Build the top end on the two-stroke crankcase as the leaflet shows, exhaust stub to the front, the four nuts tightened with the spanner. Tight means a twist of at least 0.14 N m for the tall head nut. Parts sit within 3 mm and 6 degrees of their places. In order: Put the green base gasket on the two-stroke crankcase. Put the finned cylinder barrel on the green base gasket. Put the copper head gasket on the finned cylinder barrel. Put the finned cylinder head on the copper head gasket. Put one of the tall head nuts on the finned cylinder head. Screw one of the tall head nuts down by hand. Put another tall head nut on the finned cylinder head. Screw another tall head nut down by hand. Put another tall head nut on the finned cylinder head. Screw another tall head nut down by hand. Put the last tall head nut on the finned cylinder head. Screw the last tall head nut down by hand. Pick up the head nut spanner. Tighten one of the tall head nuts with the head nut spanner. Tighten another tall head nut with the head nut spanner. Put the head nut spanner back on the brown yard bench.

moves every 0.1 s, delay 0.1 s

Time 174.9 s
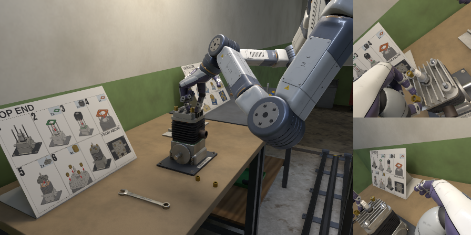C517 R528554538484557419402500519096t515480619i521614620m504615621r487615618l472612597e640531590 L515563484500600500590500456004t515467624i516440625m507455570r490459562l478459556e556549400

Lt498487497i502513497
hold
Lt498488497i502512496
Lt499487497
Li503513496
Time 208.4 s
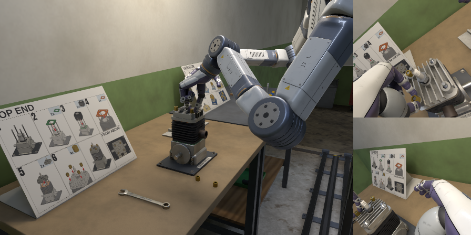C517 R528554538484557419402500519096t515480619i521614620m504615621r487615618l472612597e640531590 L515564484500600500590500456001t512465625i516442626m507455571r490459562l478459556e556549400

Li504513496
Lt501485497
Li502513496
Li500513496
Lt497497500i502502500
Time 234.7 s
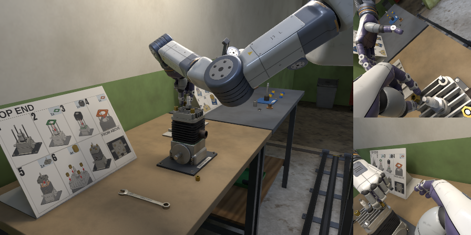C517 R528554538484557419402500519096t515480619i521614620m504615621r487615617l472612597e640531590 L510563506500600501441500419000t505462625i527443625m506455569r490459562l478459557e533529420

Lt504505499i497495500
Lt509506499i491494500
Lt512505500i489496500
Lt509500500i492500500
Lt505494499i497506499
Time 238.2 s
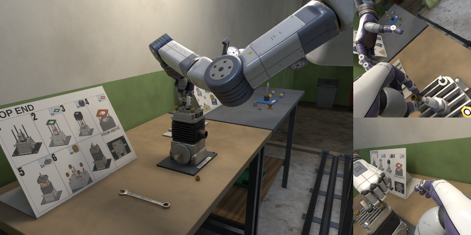C517 R528554538484557419402500519096t515480619i521614620m504615621r487615618l472612597e640531590 L510563506500600501441500419000t510463625i522443626m506455569r490459562l478459557e533529420

Lt497497500i503501500
Lt496500499i505499499
Lt496501499i505497499
Lt499503499i501496499
Lt505505500i496494500
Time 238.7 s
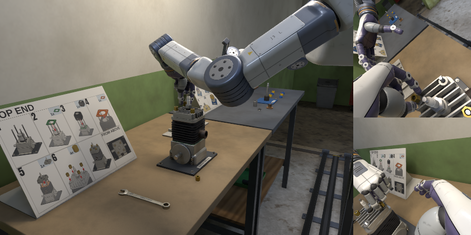C517 R528554538484557419402500519096t515480619i521614620m504615621r487615618l472612597e640531590 L510563506500600501441500419000t505463624i527441625m506455569r490459562l478459557e533529420

Lt510505500i490495500
Lt512504500i489496500
Lt508499499i493501500
Lt504493498i498507499
Lt501487498i501513498
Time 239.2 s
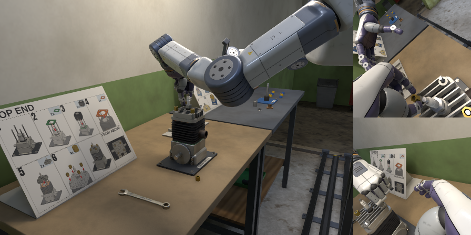C517 R528554538484557419402500519096t515480619i521614620m504615621r487615618l472612597e640531590 L510563506500600501441500419003t518466623i516438625m506455569r490459562l478459557e533529420

Lt501487497i502514497
Lt497488498
L500501500t497488496
Li503513496
Lt498487496
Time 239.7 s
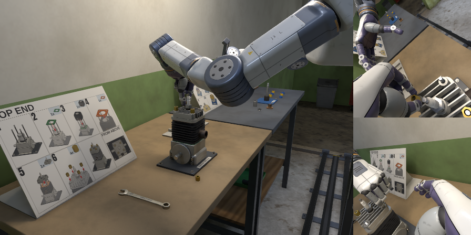C517 R528554538484557419402500519096t515480619i521614620m504615621r487615618l472612597e640531590 L510563506500600501441500419001t515464624i517441626m506455569r490459562l478459557e533529420

Lt499486496i504513495
Li503513496
Lt500485497i502513496
hold
hold
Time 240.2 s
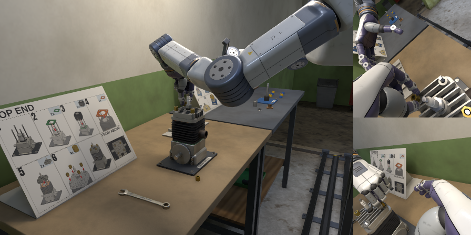C517 R528554538484557419402500519096t515480619i521614620m504615621r487615618l472612597e640531590 L510563506500600501441500419000t509462625i523444625m506455569r490459562l478459557e533529420

Lt497499500i503499500
Lt495501499i505497500
Lt497502499i504496500
Lt503504500i499495500
Lt509506500i493495500
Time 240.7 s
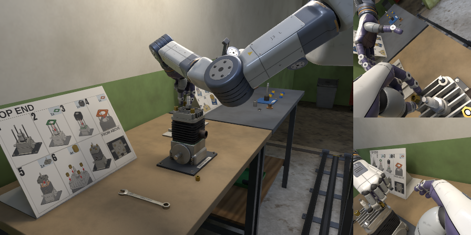C517 R528554538484557419402500519096t515480619i521614620m504615621r487615618l472612597e640531590 L510563506500600500441500419001t505463624i527440625m506455569r490459562l478459557e533529420

Lt512505500i489496500
Lt510501500i491499500
Lt505495499i495504499
Lt502489498i500511498
Lt500486497i502514497
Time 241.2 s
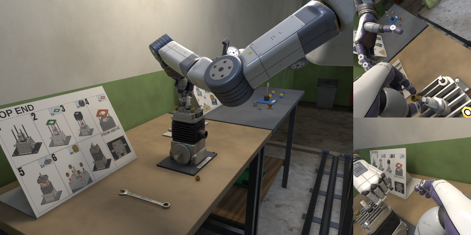C517 R528554538484557419402500519096t515480619i521614620m504615621r487615618l472612597e640531590 L510563506500600501441500419002t518465624i516439625m507455569r490459562l478459557e533529420

Lt497488497i502513497
Li502512496
Lt497488496i503512496
Lt498487496i503512496
Li504512496
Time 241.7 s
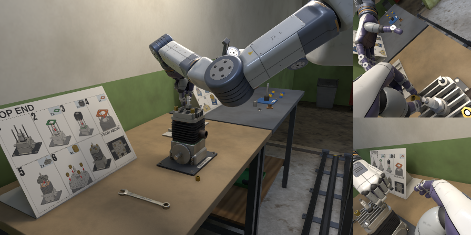C517 R528554538484557419402500519096t515480619i521614620m504615621r487615618l472612597e640531590 L510563506500600501441500419001t514464625i518441626m506455569r490459562l478459557e533529420

Lt499486496i503513495
Lt500485496
Lt501485497
Li500512496
Lt497498499i503501500
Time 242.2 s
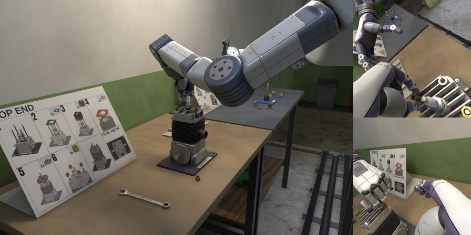C517 R528554538484557419402500519096t515480619i521614620m504615621r487615618l472612597e640531590 L510563506500600501441500419000t509462625i523443625m506455569r490459562l478459557e533529420

Lt496500499i505499500
Lt496501499i504497500
Lt500503500i500495500
Lt506505500i495494500
Lt511506500i490495500
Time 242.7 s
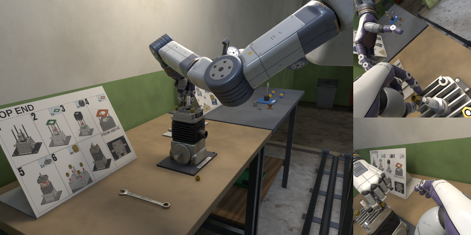C517 R528554538484557419402500519096t515480619i521614620m504615621r487615618l472612597e640531590 L510563506500600501441500419002t507464624i525439625m506455569r490459562l478459557e533529420

Lt512504500i490497500
Lt508498500i494502500
Lt503491498i498509498
Lt500486497i501514497
Lt497487497i502513497
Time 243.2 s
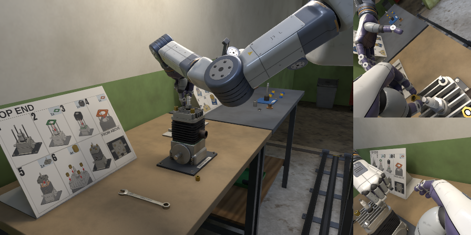C517 R528554538484557419402500519096t515480619i521614620m504615621r487615618l472612597e640531590 L510563506500600501441500419001t518464624i516440625m506455569r490459562l478459557e533529420

hold
hold
Lt498488496i503512496
Lt498487496i503513496
Lt498486496i503513496
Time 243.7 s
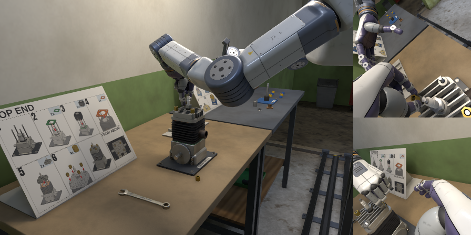C517 R528554538484557419402500519096t515480619i521614620m504615621r487615617l472612597e640531590 L510563506500600501441500419000t514464624i519441626m506455569r490459562l478459557e533529420

hold
Lt501485497i502513496
hold
Lt497496500i503501500
Lt496499499i503498499
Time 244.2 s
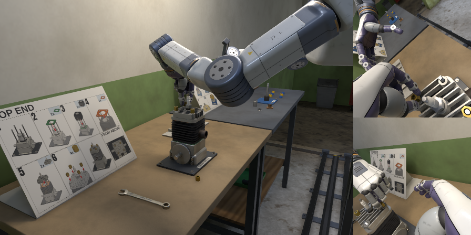C517 R528554538484557419402500519096t515480619i521614620m504615621r487615618l472612597e640531590 L509563506500600501441500419000t508462625i525444626m506455569r490459562l478459557e533529420

Lt496501499i504497500
Lt499502499i502496500
Lt504505500i497495500
Lt509506500i491494500
Lt512505500i489496500
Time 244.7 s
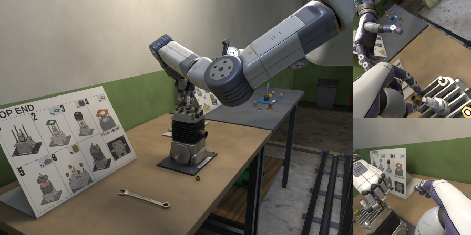C517 R528554538484557419402500519096t515480619i521614620m504615621r487615618l472612597e640531590 L510563506500600501441500419004t509466624i524438625m506455569r490459562l478459557e533529420

Lt509500500i492500500
Lt505494499i497506499
Lt501488497i500512497
Lt500486497i501514497
Lt498488497i502512497
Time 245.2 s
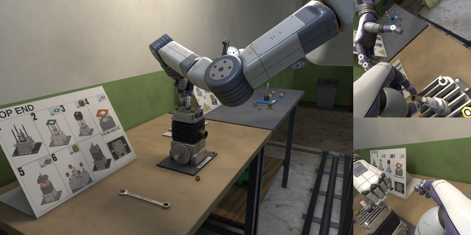C517 R528554538484557419402500519096t515480619i521614620m504615621r487615618l472612597e640531590 L510563506500600501441500419001t518464624i516440625m507455569r490459562l478459557e533529420

Lt497488497
L500501500i503512496
Lt498487496i503513496
Lt498486496i503513496
Li503513496
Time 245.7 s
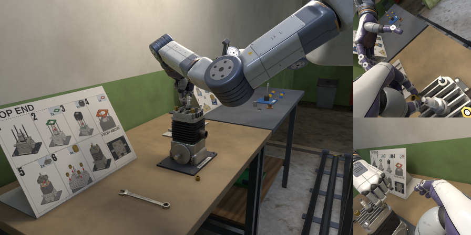C517 R528554538484557419402500519096t515480619i521614620m504615621r487615618l472612597e640531590 L510563506500600501441500419000t513464625i519442626m506455569r490459562l478459557e533529420

Lt500485497
Li501512496
Li500512496
Lt497498499i503500500
Lt495500499i504497500
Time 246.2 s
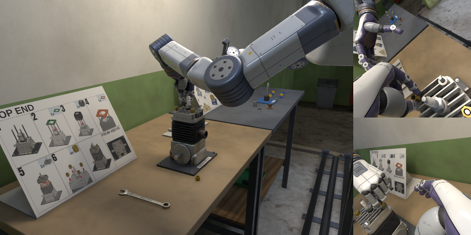C517 R528554538484557419402500519096t515480619i521614620m504615621r487615617l472612597e640531590 L510563506500600501441500419000t508462625i524445625m506455569r490459562l478459557e533529420

Lt496501499
Lt501504500i499495500
Lt508506500i494494500
Lt512505500i490495500
Lt511502500i491498500
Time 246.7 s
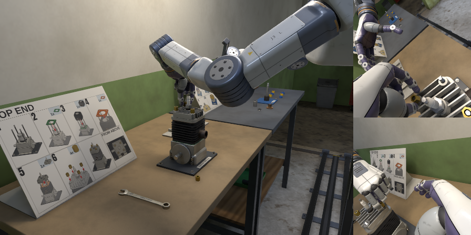C517 R528554538484557419402500519096t515480619i521614620m504615621r487615618l472612597e640531590 L510563506500600501441500419006t512467624i521437625m506455569r490459562l478459557e533530420

Lt507497499i495503499
Lt502490498i499510498
Lt500486497i501514497
Lt497488497i502513497
hold
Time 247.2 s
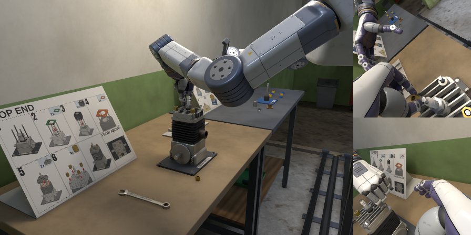C517 R528554538484557419402500519096t515480619i521614620m504615621r487615618l472612597e640531590 L510563506500600501441500419001t518464624i516441625m506455569r490459562l478459557e533529420

Lt497488496i503512496
Lt498487496i503512496
hold
Lt499486496i503513495
Lt499485497i502513496
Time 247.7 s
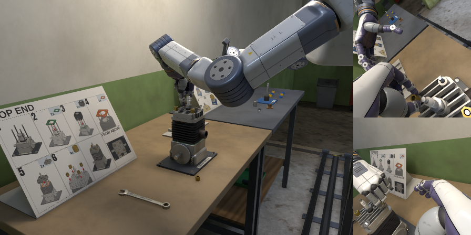C517 R528554538484557419402500519096t515480619i521614620m504615621r487615618l472612597e640531590 L510563506500600501441500419000t513464624i520442625m506455569r490459562l478459557e533530420

Li502513496
hold
Lt497497499i502501500
Lt496500499i503498500
Lt496501500i504497500
